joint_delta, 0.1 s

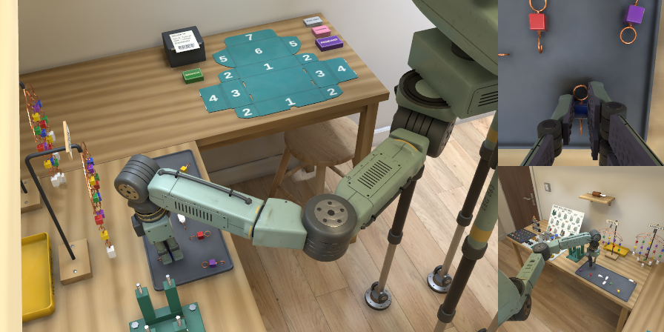R joints -37 91 83 76 -93 -101 -40, 809 -7 35, -10 0 -99, 0 100 0, 13. Torso joints 591. Base. Camera 813 715 983, -19 -68 -71, -95 30 -4

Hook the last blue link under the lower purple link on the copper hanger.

R491515490524505509486496 B500500500
